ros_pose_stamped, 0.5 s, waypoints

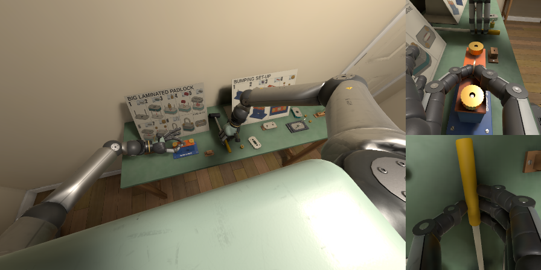R 465 -267 879, -7 22 -97, 3 98 21, 12, tips 0 -16 144, 23 13 146, 0 14 147, -23 14 146. L 484 -2 952, 1 -95 -31, -100 0 -3, 0, tips 0 8 144, 23 -78 145, 0 -6 146, -23 -77 145. Base. Head -16 58. Camera 121 -20 1600, 50 -15 -85, -28 -96 0
right_pose: {position: {x: 0.4655, y: -0.2667, z: 0.8793}, orientation: {x: -0.013, y: -0.993, z: -0.108, w: 0.036}}
right_gripper: {position: 0.0119}
right_thumb: {thumb_x: 0.0000, thumb_y: -0.0160, thumb_z: 0.1444}
right_index: {index_x: 0.0230, index_y: 0.0128, index_z: 0.1458}
right_middle: {middle_x: 0.0000, middle_y: 0.0136, middle_z: 0.1467}
right_ring: {ring_x: -0.0230, ring_y: 0.0144, ring_z: 0.1465}
left_pose: {position: {x: 0.4836, y: -0.0021, z: 0.9524}, orientation: {x: 0.565, y: -0.578, z: 0.427, w: 0.406}}
left_gripper: {position: 0.0000}
left_thumb: {thumb_x: 0.0000, thumb_y: 0.0084, thumb_z: 0.1440}
left_index: {index_x: 0.0230, index_y: -0.0776, index_z: 0.1448}
left_middle: {middle_x: 0.0000, middle_y: -0.0060, middle_z: 0.1462}
left_ring: {ring_x: -0.0230, ring_y: -0.0770, ring_z: 0.1449}
base: {forward: 0.0000, left: 0.0000, turn_left: 0.000}
head: {pan: -0.286, tilt: 1.021}

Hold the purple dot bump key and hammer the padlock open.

right_pose: {position: {x: 0.4660, y: -0.2622, z: 0.8776}, orientation: {x: -0.018, y: -0.999, z: -0.021, w: 0.047}}
right_gripper: {position: 0.0000}
right_thumb: {thumb_x: 0.0000, thumb_y: 0.0054, thumb_z: 0.1338}
right_index: {index_x: 0.0230, index_y: 0.0042, index_z: 0.1428}
right_middle: {middle_x: 0.0000, middle_y: 0.0003, middle_z: 0.1411}
right_ring: {ring_x: -0.0230, ring_y: 0.0040, ring_z: 0.1426}
left_pose: {position: {x: 0.4838, y: -0.0018, z: 0.9524}, orientation: {x: 0.565, y: -0.577, z: 0.427, w: 0.406}}
left_thumb: {thumb_x: 0.0000, thumb_y: -0.0014, thumb_z: 0.1392}
left_index: {index_x: 0.0230, index_y: -0.0777, index_z: 0.1447}
left_middle: {middle_x: 0.0000, middle_y: 0.0066, middle_z: 0.1401}
left_ring: {ring_x: -0.0230, ring_y: -0.0771, ring_z: 0.1448}
head: {pan: -0.284, tilt: 1.019}
